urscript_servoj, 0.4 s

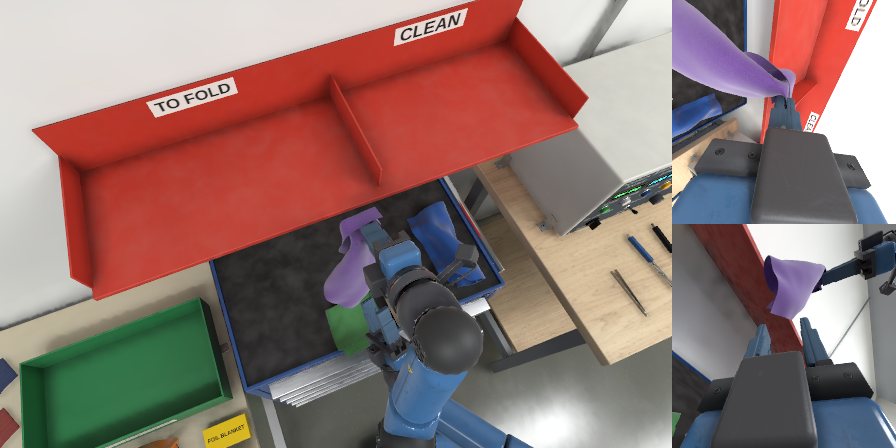R joints -35 7 78 24 57 -114, 557 23 183, 69 7 72, -68 -25 68, 44. L joints -30 46 120 -27 -106 97, 622 17 414, 88 0 -47, 47 0 88, 2. Torso joints 740. Base. Camera 390 156 991, 42 -14 -90, -37 -93 -2
servoj([-0.6051, 0.1157, 1.3659, 0.4130, 0.9964, -1.9972]) # right
rq_move(136) # right
servoj([-0.5234, 0.8070, 2.0962, -0.4779, -1.8541, 1.6943]) # left
rq_move(249) # left
set_torso([0.740])
set_base([0.000, 0.000, 0.0000])

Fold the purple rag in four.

servoj([-0.6734, 0.1955, 1.2904, 0.5327, 1.0808, -2.1216]) # right
servoj([-0.5247, 0.8070, 2.0962, -0.4789, -1.8535, 1.6940]) # left
rq_move(251) # left
